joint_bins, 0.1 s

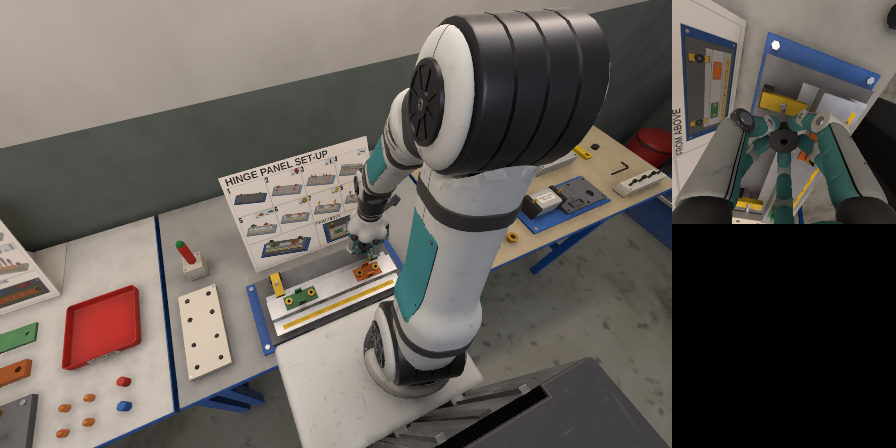R joints 15 7 144 -1 29 -159, 358 -83 108, -1 0 -100, -81 59 0, 31, tips 0 -22 146, 20 -6 146, 14 19 147, -15 20 146, -23 -7 146. Torso joints 733. Base. Head -23 55. Camera 7 158 818, 52 -23 -82, -40 -92 0

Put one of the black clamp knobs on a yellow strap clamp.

133 131 125 131 128 120 25 128 128 128 128 128 128 128 128 128 128 128 128 128 128 128 128 128 128 128 128 128
